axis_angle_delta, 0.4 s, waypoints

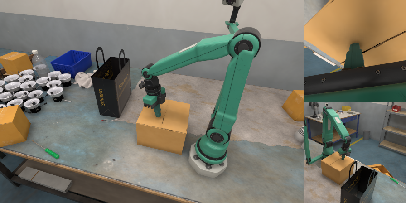R 263 -68 936, -22 6 -97, -36 -93 3, 0. Camera 167 494 1472, 17 -76 -63, -97 -24 3

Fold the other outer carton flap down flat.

position: 0.0 0.1 -0.2; rotation: -0.28 0.78 -0.55 0.2
